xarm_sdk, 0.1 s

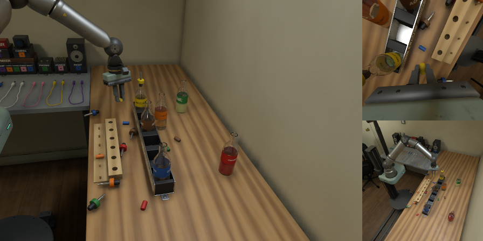R 569 193 114, 6 -11 -99, -89 -45 0, 15. Base. Camera 516 -839 655, 27 80 -53, 96 -27 9
arm.set_servo_cartesian([569.2, 192.8, 114.0, -179.7, -7.3, -63.3])
arm.set_gripper_position(117)
base.move(0.0, 0.0, 0.0)

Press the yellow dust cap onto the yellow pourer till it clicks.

arm.set_servo_cartesian([585.3, 178.2, 138.7, -179.8, -13.8, -48.8])
arm.set_gripper_position(0)
base.move(0.0, 0.2, 0.0)
